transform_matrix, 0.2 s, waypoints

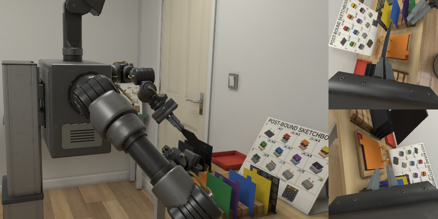R 477 -114 111, 77 49 -41, 47 -1 88, 20. L 510 97 226, 55 -51 -67, -77 1 -64, 3. Base. Camera -144 -1144 544, 41 89 -17, 91 -41 3
right matrix: -0.431 0.471 0.770 0.477 0.870 -0.010 0.494 -0.114 0.240 0.882 -0.405 0.111; gripper: 0.020
left matrix: -0.330 -0.768 0.548 0.510 -0.863 0.010 -0.505 0.097 0.382 -0.640 -0.667 0.226; gripper: 0.003
base: 0.000 0.000 0.000

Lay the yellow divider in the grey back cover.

right matrix: -0.406 0.577 0.709 0.479 0.867 -0.003 0.499 -0.130 0.290 0.817 -0.498 0.134
left matrix: -0.373 -0.688 0.622 0.505 -0.862 0.008 -0.507 0.078 0.343 -0.725 -0.597 0.215; gripper: 0.000
